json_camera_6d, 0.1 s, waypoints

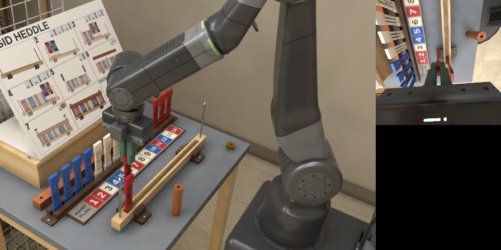R -140 76 983, -9 81 58, 86 36 -36, 7. Base. Camera 801, 9 -81 -58
{"arm": {"position": [-0.140, 0.076, 0.983], "rotation": [0.503, -0.468, 0.726, 0.859, 0.358, -0.365], "gripper": 0.007}, "base": [0.000, 0.000, 0.000]}

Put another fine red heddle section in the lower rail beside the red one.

{"arm": {"position": [-0.131, 0.088, 0.973], "rotation": [0.510, -0.456, 0.730, 0.855, 0.359, -0.373], "gripper": 0.000}, "base": [0.000, 0.000, 0.000]}
